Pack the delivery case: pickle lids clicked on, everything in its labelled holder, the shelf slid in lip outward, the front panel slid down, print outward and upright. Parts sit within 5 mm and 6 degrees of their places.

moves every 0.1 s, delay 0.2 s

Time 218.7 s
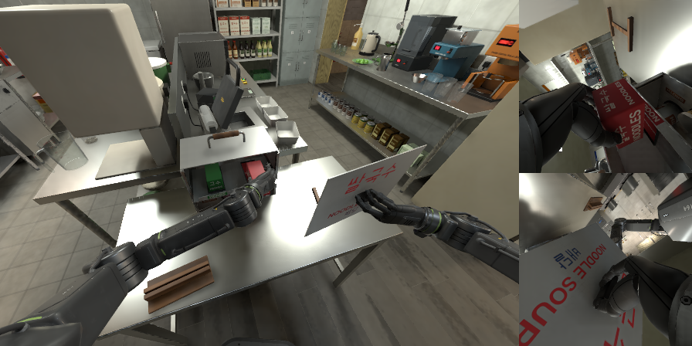C544 R574597333455497589411500455035t512520604i518552604m502582605r489556602l477558592e626567237 L497611366473535590404501470050t512492605i518430606m503430606r489435602l477433592e421602286

L490500528
L491502525
L492503522500500500500
L493505518499500500500
L494506514497500499500
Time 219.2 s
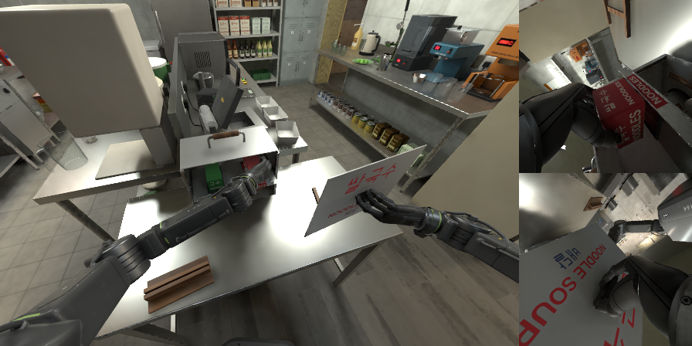C544 R574597333455497589411500455035t512520604i518552604m502582605r489556602l477558592e626567237 L494612378473532591405502470050t512492605i518429606m503430606r489435602l477433592e422600289

L494506512496500499500
L494505512496500498500
L495505512496500498500
L495503511496500499500
L496501508497500499500t497477497i499505500m501516497
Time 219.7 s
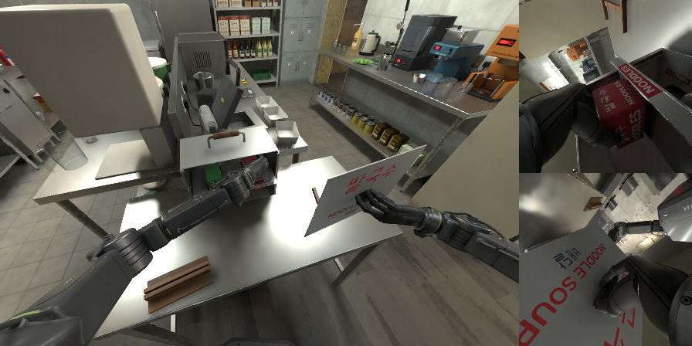C544 R574597333455497589411500455035t512520604i518552604m502582605r489556602l477558592e626567237 L492615384473537589405502470050t512492605i518429606m503430606r489435602l477433592e423598291

hold
hold
hold
hold
L499499499
